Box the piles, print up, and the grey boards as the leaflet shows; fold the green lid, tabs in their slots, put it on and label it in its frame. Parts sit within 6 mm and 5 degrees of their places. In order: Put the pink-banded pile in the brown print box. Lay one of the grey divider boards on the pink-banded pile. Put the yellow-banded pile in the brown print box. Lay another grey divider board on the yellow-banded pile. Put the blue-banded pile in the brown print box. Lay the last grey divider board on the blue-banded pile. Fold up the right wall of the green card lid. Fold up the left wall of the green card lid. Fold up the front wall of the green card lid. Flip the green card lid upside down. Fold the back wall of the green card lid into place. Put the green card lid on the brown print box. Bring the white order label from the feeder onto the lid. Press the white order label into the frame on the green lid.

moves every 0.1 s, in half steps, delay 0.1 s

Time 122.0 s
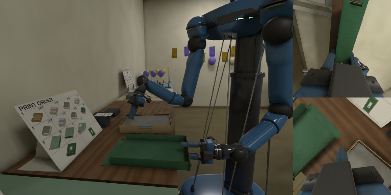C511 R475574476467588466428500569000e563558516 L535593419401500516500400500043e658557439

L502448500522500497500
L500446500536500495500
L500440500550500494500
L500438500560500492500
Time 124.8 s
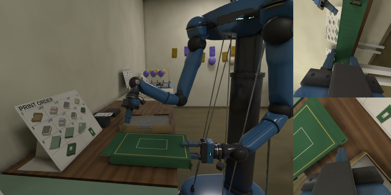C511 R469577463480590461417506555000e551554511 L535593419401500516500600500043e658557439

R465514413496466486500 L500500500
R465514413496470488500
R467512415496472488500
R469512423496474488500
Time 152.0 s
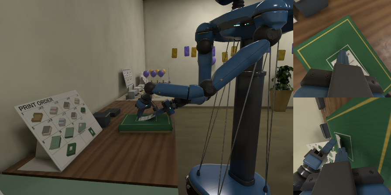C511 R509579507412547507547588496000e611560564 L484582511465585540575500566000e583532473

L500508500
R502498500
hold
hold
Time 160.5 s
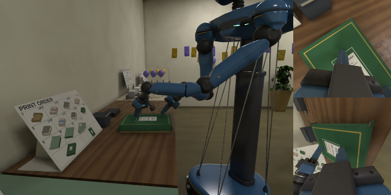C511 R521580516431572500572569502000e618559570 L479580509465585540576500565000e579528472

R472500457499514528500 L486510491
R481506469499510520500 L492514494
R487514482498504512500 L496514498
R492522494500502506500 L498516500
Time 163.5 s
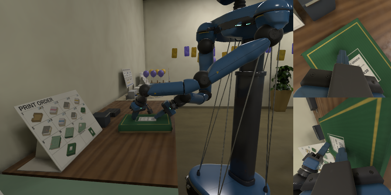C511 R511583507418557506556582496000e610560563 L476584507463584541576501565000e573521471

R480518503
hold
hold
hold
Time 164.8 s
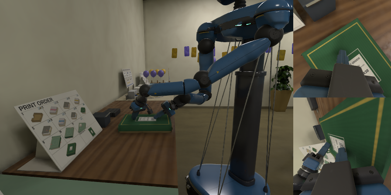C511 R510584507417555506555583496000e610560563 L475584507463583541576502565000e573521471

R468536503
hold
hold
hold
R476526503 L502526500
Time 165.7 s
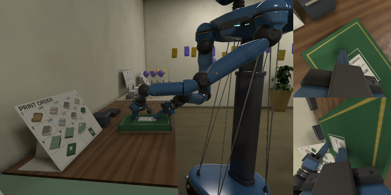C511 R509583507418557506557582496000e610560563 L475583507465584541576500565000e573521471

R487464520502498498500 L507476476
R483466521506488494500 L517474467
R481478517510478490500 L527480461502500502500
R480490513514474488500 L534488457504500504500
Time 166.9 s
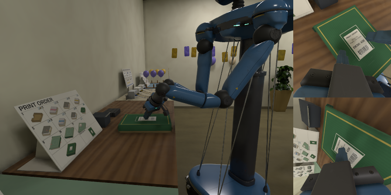C511 R498576515439578487565559547000e601559557 L497576486459578548576500565000e598545459

R484500507515472483500 L552500506506500506500
R486500506515472483500 L552500512506500506500
R486502504515472483500 L551502516506500504500
R488502498515472485500 L545502522506500504500
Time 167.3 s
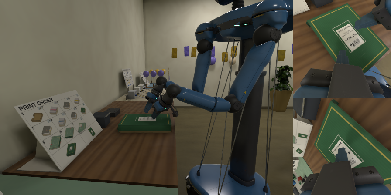C511 R495577516452586485559545567000e592558554 L509576487456574551576500565000e611552459

R490502496515470485540 L539504527
R490504494515470483540 L531504531504502502500
R492504492515472483540 L521504535
R494502490515472485540 L511506540502500502500
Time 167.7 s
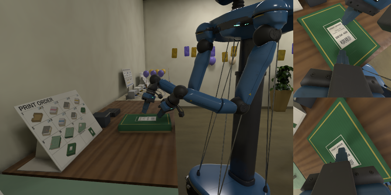C511 R492577515466593486546529584004e582555550 L517577493454571554576500565000e620556460

R494502488515472485540 L505506542
R492502490515472483540 L501506540
R492502490515470483540 L499508536
R492502490515470485533 L499510530
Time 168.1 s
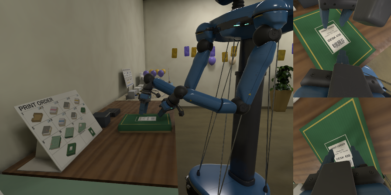C511 R490578513480598491529514595062e572551546 L518578502454571554576500565000e622556462

R494504492515472485500 L501514524
R494508490513476486500 L501518516
R494512488509482486500 L500522510
R496520488506490486500 L500522506
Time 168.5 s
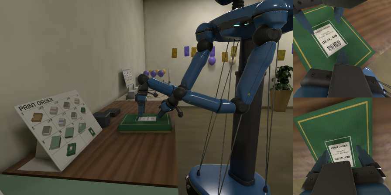C511 R489579511492600499511502599088e564546542 L518582507454571554576500565000e622556464

R498524488502496488500 L502520504
R500516492500500492500 L502520504
hold
hold
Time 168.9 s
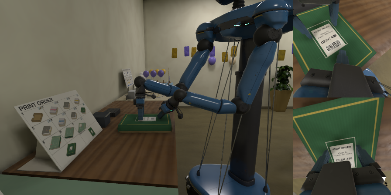C511 R489583509500600500508499600088e560543540 L518583507453569554576501565000e623556464

R496502500
hold
R498502500500500500494
R498504498
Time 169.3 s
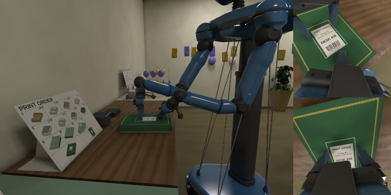C511 R488583509500600500508500600088e559543540 L518583508453569555576500565000e623556464

R498506498
R498508498500502500500
R498512500
R498512500
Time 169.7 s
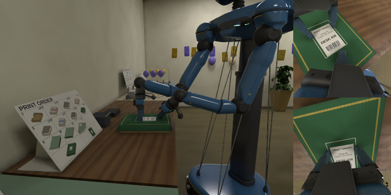C511 R488584509500600500509500600082e560543540 L518583508453569555576501565000e623556464

R498512500
hold
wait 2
R498510500500500500497
hold
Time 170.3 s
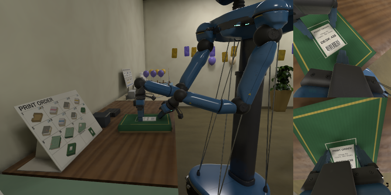C511 R488585509500600500509500600081e560543540 L518583508453569555576501565000e623556464

R498510500500500500493
hold
R500510500500500498496
hold
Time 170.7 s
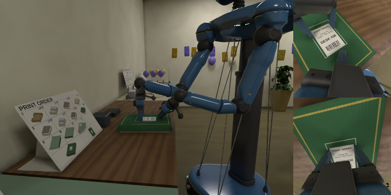C511 R488585509499600500509500600075e560543540 L518583508453569555576501565000e623556464

hold
hold
R498510500500500500497
hold
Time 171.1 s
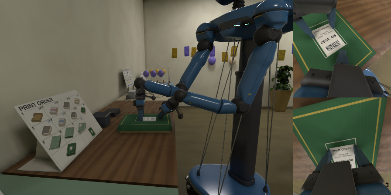C511 R488585509500600500509500600069e560543540 L518583508453569555576501565000e623556464

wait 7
R496502500
hold
hold
hold
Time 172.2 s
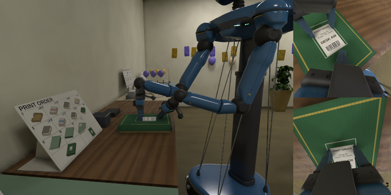C511 R488585509500600500509500600068e560543540 L518583507453569555576500565000e623556464

R498502500500500500512
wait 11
R498504498
R496504498
hold
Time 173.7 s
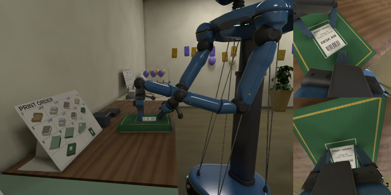C511 R488585509500600500509500600080e560543540 L518583508453569555576500565000e623556464

hold
R496504498500500500497
R498504498500500500496
hold
R498504500
hold
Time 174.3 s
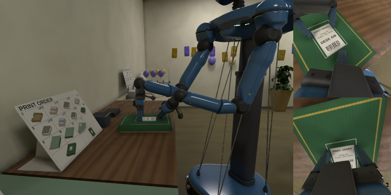C511 R488585509500600500509500600080e560543540 L518583508453569555576501565000e623556464

R498504498500500500497
hold
hold
hold
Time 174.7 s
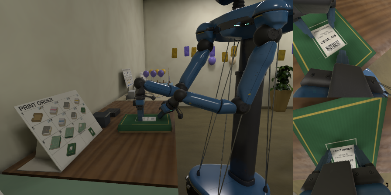C511 R488585509500600500508500600074e559543540 L518583508453569555576501565000e623556464

hold
hold
hold
R498504500498500500507
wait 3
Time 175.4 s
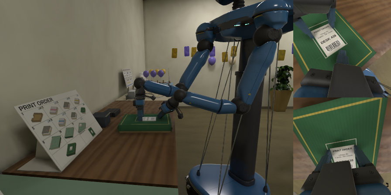C511 R488585509500600500508500600074e560543540 L518583507453569555576500565000e623556464

hold
hold
R498506502
R498512502
R500518504
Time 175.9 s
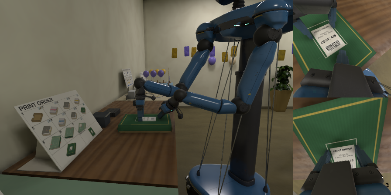C511 R488585508500600500508500600080e560543540 L518583507453569555576500565000e623556464

R500522504
R500524504
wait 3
R500524504500500498497
hold
hold
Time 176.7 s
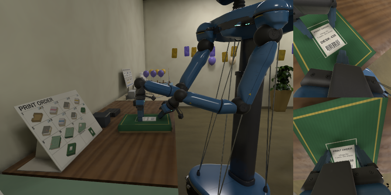C511 R488585508499600500508500600080e560543540 L518583507453569554576501565000e623556464

hold
hold
R500524502500500498497
hold
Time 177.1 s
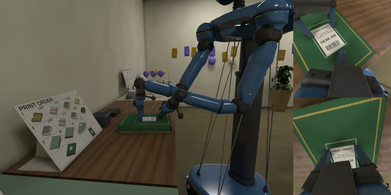C511 R488585509499600500509500600077e560543540 L518583508453569554576501565000e623556464

hold
R500524502500500498497
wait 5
R498518500
R496512500
R496506500500500502500
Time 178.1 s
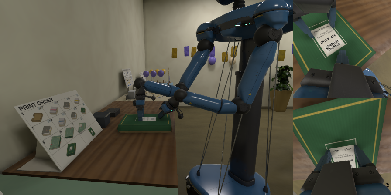C511 R488585509500600500509500600075e559543540 L518583508453569554576501565000e623556464

R498502500500500504500
R500498500500500508500
R500494500500500510500
R500492500500500508500
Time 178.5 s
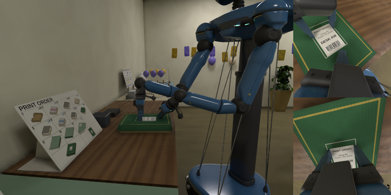C511 R488585509496600500508500600073e561544540 L517583507453569555576500565000e623556464

hold
hold
R498502500 L498502500500500500500
hold
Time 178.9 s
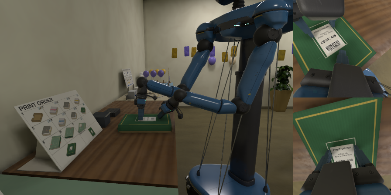C511 R488583509493600500508500600073e563545540 L518583508453569555576500565000e623556464

L498502500
hold
hold
hold
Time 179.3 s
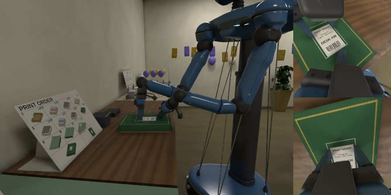C511 R488584509493600500508500600073e563545540 L517583508452569555576501565000e623556464

hold
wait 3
R500500500500500498461
R504500500500500492500 L500504500
R506500500500498488500
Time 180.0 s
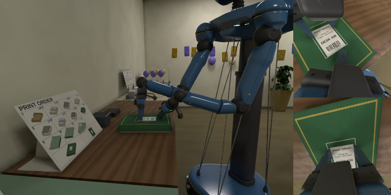C511 R488584509494600500508500600073e562545540 L517583508452569555576501565000e623556464

R504500502500498490500 L500506500
hold
R500500500 L502508500
hold
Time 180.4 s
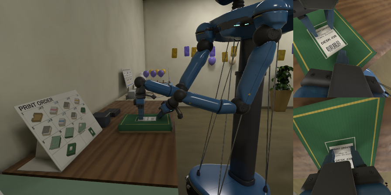C511 R489584509500600500508500600045e560544540 L517583508452569555576501565000e623556464

R500506498 L502510500
R500514500 L500512500
R500518500
R498518500
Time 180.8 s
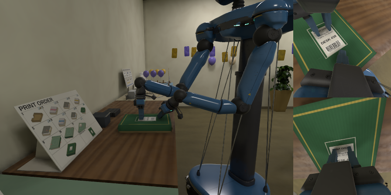C511 R489585509500600500508500600034e560544540 L517583508452568555576501565000e623556464

R498524500 L500514500
R498530500
R496532500
R492532500 L496514498
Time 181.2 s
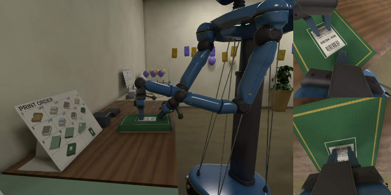C511 R489585509500600500508500600034e560543540 L518583508452568555576501565000e623556464

R488532500
R484532501
R480532501
R478532501
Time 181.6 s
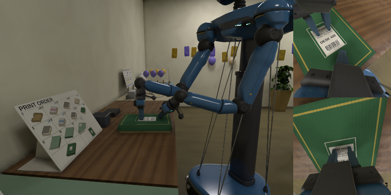C511 R489585509500600500507500600034e559543540 L518583508452568555576501565000e623556464

R480532503
hold
hold
hold
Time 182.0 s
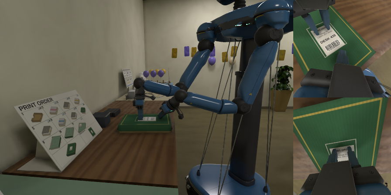C511 R488585509500600500507500600034e558542540 L518583507452568555576501565000e623556464

R490524502
R494516500
R496508500 L494516500
R500500500500500500540
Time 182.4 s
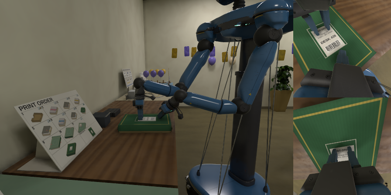C511 R488585509500600500507500600034e559543540 L517583508452568555576501565000e623556464

R500496500500502502540
R500492500500502502540
R500494500500502500538
hold
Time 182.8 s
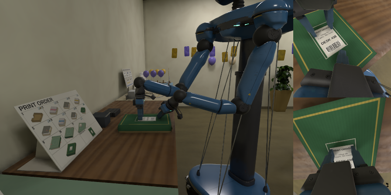C511 R488584509499600500509500600063e559543540 L517583508452568555576501565000e623556464

L502518500
hold
R498500500
hold
R498504500
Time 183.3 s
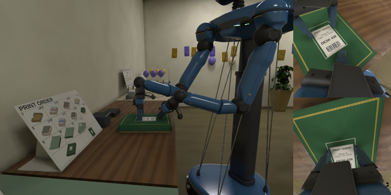C511 R488583509500600500509500600079e559543540 L517583508451568555576501565000e623556464

R498508500
R498508500 L502520498
R498508500
R498508500
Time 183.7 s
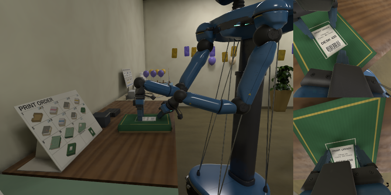C511 R488585509500600500509500600079e559543540 L517583507451568555576501565000e623556464

R498508500
hold
hold
L502520500
hold
hold
R498506500500500500497
hold
hold
R498506500500500500496
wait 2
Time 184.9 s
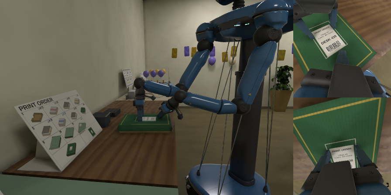C511 R488585509500600500509500600079e560543540 L517583507451568555576501565000e623556464

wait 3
R498506500500500500497
hold
hold
R498506500500500498496
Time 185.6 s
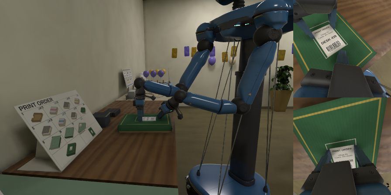C511 R488585509499600500509500600075e560543540 L517583508451568555576501565000e623556464

R498506500500500498509
hold
R498508500500500500497
hold
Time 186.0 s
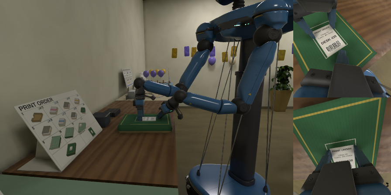C511 R488585509500600500509500600072e559543540 L517583508451568555576501565000e623556464

hold
R496502500500500500497 L496502500500500500500
hold
hold
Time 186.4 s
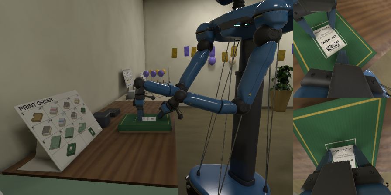C511 R488585509500600500509500600069e559543540 L517583507451567555576501565000e623556464

R500502500500500500497
hold
hold
R500504500500500500496
hold
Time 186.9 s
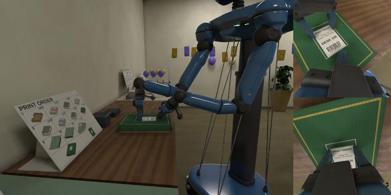C511 R487585509500600500509500600067e559543540 L517583508451567555576501565000e623556464

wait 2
R500500500 L500500500
R500486502 L502486498
R502470510500498504526 L502468494
R507466534500494514500 L501462474
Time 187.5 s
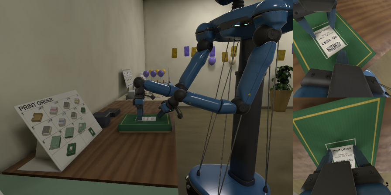C511 R487583509500600500508500600067e559543540 L517581507451568555576501565000e623556464

R512474560501488522500 L502466452500500500540
R517478577499486526500 L504470432500500500540
R519478583499484528500 L503472416498498498540
R523480585501484528500 L501476408496492494540
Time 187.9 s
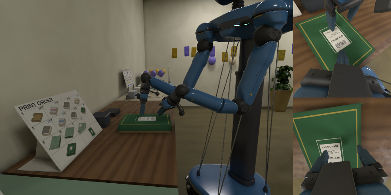C511 R491577523483598499499501600093e568549546 L517573495451568555575501566000e622556461

R529480581501486526500 L499478408494486490540
R537478579499488524500 L499478410492480486540
R541476577497490522500 L497480414487474484540
R543478575497492520500 L495482420485472483540
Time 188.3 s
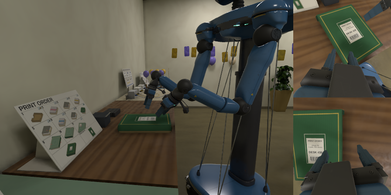C511 R498572541464593495489501599093e585557556 L517568475451575545567499574048e620555457

R541478573499492518500 L495482426487472482539
R534482561501492516500 L496484436489476484500
R526486545500494512500 L498490450490482486500
R515492523 L499494472494490492500
